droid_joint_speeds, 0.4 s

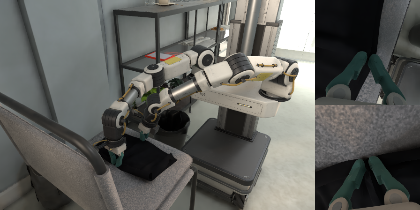R joints 31 98 86 45 86 -78 15, 629 -243 464, 7 0 -100, 0 -100 0, 6. L joints -20 71 38 61 -26 45 -41, 470 -230 492, -1 -34 -94, -100 0 1, 4. Torso joints 296. Camera 1052 268 1075, -71 -51 -49, -58 81 -2

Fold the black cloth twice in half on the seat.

[0.00, 0.00, 0.00, 0.00, 0.00, 0.00, 0.00, 0.90, 0.00, 0.02, 0.01, -0.05, 0.02, 0.05, -0.02, 0.50, 0.000]
